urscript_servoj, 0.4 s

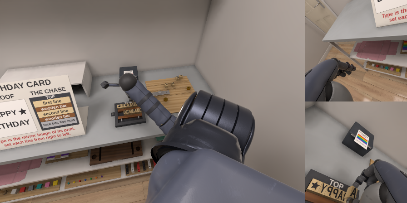R joints 4 22 16 112 -5 -94 43, 453 -476 88, 0 0 -100, 52 -85 0, 11, tips 15 28 125, 15 63 126, 7 45 63, -10 42 56, -22 42 51. L joints 57 46 -70 95 38 -62 54, 611 228 99, 0 0 -100, -100 0 0, 96, tips 15 12 123, 21 -106 124, 4 -106 125, -13 -107 122, -28 -104 102. Torso joints 794. Base. Head -60 48. Camera 89 -68 654, 33 -58 -75, -87 -50 0
servoj([0.0715, 0.3881, 0.2838, 1.9488, -0.0863, -1.6492, 0.7485]) # right
rq_move(225) # right
set_thumb([0.015, 0.028, 0.125]) # right
set_index([0.015, 0.063, 0.126]) # right
set_middle([0.007, 0.045, 0.063]) # right
set_ring([-0.010, 0.042, 0.056]) # right
set_little([-0.022, 0.042, 0.051]) # right
servoj([0.9967, 0.8065, -1.2294, 1.6593, 0.6711, -1.0894, 0.9365]) # left
rq_move(0) # left
set_thumb([0.015, 0.012, 0.123]) # left
set_index([0.021, -0.106, 0.124]) # left
set_middle([0.004, -0.106, 0.125]) # left
set_ring([-0.013, -0.107, 0.122]) # left
set_little([-0.028, -0.104, 0.102]) # left
set_torso([0.794])
set_base([0.000, 0.000, 0.0000])
set_head([-1.0527, 0.8422])

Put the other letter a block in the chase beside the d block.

servoj([0.0744, 0.3290, 0.1361, 1.9813, -0.1229, -1.6299, 0.7443]) # right
rq_move(255) # right
set_thumb([0.016, 0.040, 0.122]) # right
set_index([0.017, 0.051, 0.123]) # right
set_ring([-0.011, 0.043, 0.056]) # right
set_little([-0.021, 0.041, 0.052]) # right
set_base([0.000, 0.000, -0.0001])
set_head([-1.0515, 0.8423])
